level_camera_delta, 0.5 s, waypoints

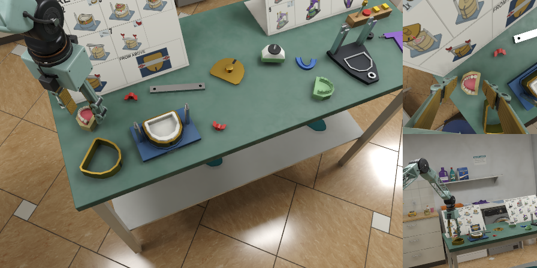R -326 785 518, 0 100 0, 94 0 -34, 82. Camera 832, 1 87 49, 100 -1 0

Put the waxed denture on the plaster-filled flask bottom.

R501502500499500500467
